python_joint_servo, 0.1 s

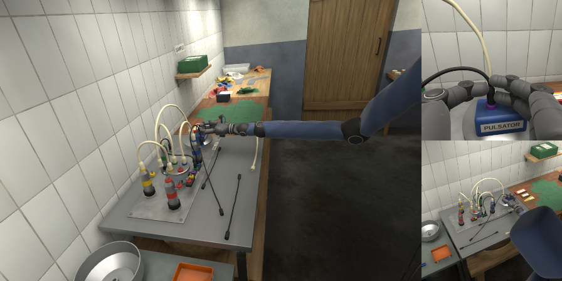R joints 8 30 28 67 -6 3 117, 832 -952 138, 88 -47 -1, -47 -88 -10, 4, tips 0 -16 159, 15 5 161, -15 15 161. Torso joints 939. Base. Camera 883 288 701, -8 -88 -47, -98 15 -12
arm.servo_j([0.147, 0.516, 0.484, 1.163, -0.106, 0.051, 2.034])
arm.gripper.move(0.004)
arm.move_thumb(0.000, -0.016, 0.159)
arm.move_index(0.015, 0.005, 0.161)
arm.move_middle(-0.015, 0.015, 0.161)
torso.move(0.939)
base.move(0.000, 0.000, 0.000)

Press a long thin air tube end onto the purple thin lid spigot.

arm.servo_j([0.147, 0.516, 0.485, 1.164, -0.108, 0.048, 2.035])
arm.gripper.move(0.000)
arm.move_thumb(0.000, -0.011, 0.157)
arm.move_index(0.015, 0.000, 0.159)
arm.move_middle(-0.015, 0.009, 0.159)
